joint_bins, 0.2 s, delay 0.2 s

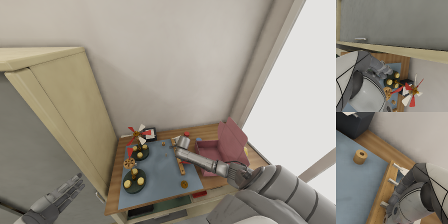R joints 9 39 -28 87 6 -58 63, 594 -449 840, 0 0 -100, 88 -47 0, 0, tips 18 43 123, 19 59 124, 7 47 76, -11 44 68. L joints 5 30 0 144 -135 79 -37, 465 113 1212, 54 -84 -1, -45 -30 84, 104, tips 9 10 133, 25 -112 135, 6 -113 135, -11 -113 131. Torso joints 908. Base. Camera 128 -49 1626, 69 -45 -56, -55 -84 0

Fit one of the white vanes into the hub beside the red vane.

127 131 130 138 131 120 127 0 128 129 128 128 126 127 128 128 126 128 129 126 128 128 128 128 128 128 128 255 128 128 128 128 128 128 128 128 128 128 128 128 128 128 128 128
